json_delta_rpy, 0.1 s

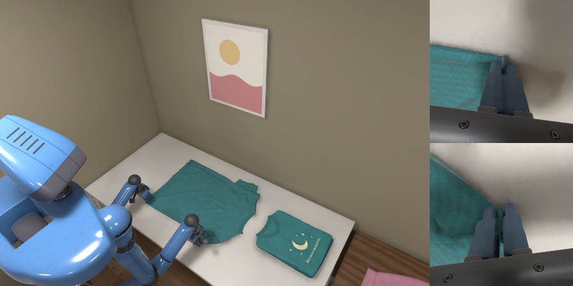R 434 -247 817, 8 0 -100, -100 4 -8, 12. L 478 220 824, 17 0 -99, 1 100 0, 4. Base. Camera -164 -958 2286, 58 50 -64, 60 -79 -8

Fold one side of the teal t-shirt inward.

{"right": {"position": {"x": 0.1, "y": 0.0, "z": 0.0}, "rotation": {"roll": 0.0, "pitch": 0.5, "yaw": 0.0}, "grip": 0.09}, "left": {"grip": 0.00}}
